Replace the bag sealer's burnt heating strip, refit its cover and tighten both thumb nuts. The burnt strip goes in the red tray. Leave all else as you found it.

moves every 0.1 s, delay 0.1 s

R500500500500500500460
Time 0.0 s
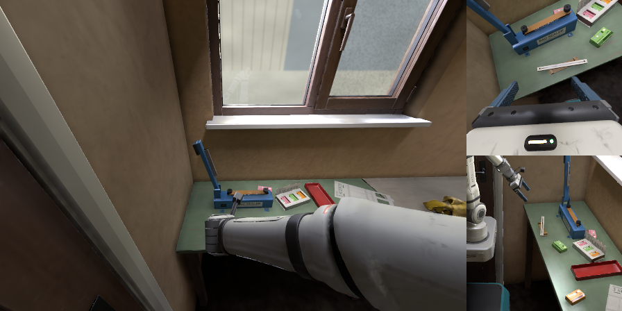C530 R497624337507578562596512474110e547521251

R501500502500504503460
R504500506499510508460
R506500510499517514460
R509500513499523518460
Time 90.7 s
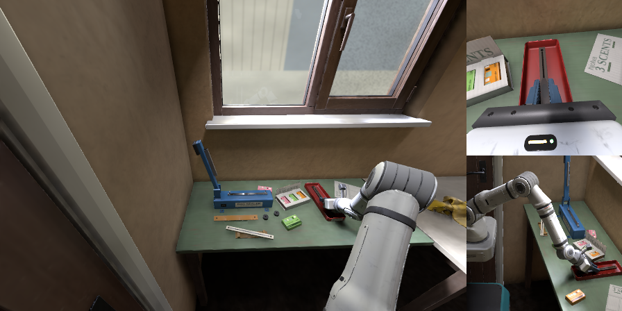C530 R627670409496560580600500505016e592561318

R500505500
R500499500
hold
hold
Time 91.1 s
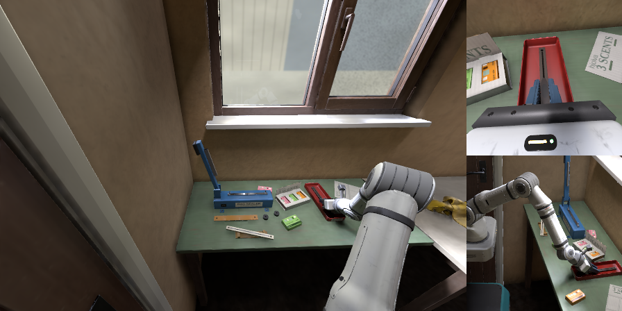C530 R627670409496560580600500505016e592561318

hold
hold
hold
R500499499500500500510
R500499499500500500508
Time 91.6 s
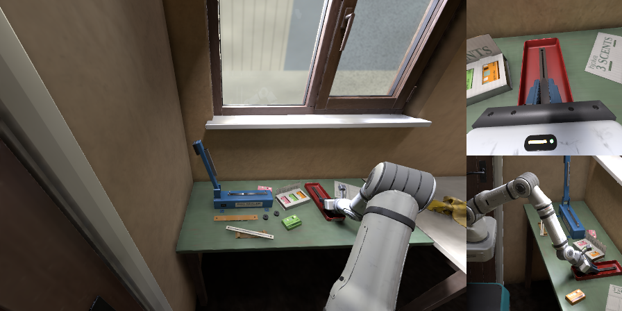C530 R627670409496560580600500505016e592561318

hold
R500500500
R500498500
R500492500
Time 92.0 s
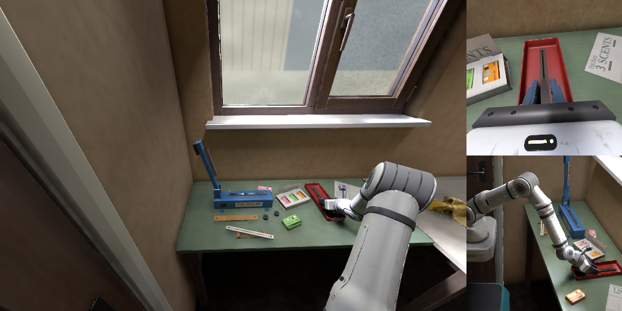C530 R627670409496560580600500505024e592561317

R499482500
R499470500
R497459499500499500500
R491452496499497500500
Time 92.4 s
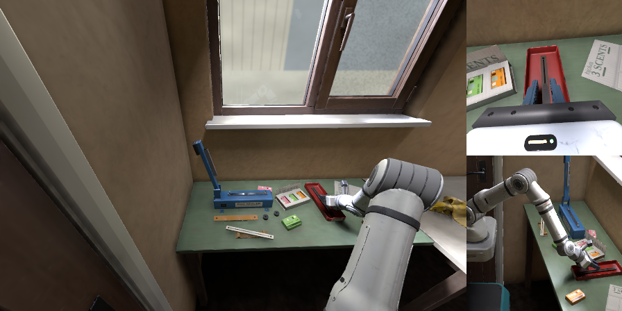C530 R626656409496560580600500505024e589555313

R479454491499494500500
R464465484500490500500
R453479479500486500500
R447491477499484500500
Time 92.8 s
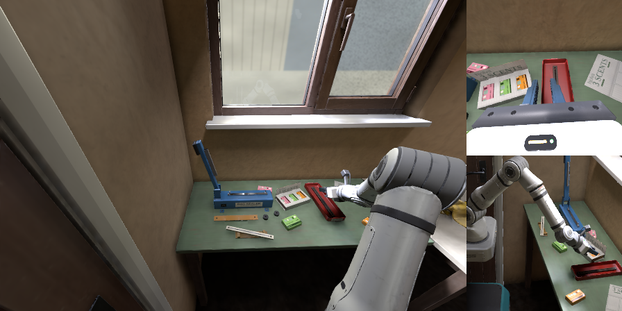C530 R614644403486560579599500517024e581543305

R445497477499484500500
R445501476500484500500
R445501475500483500500
R445501475500483500500
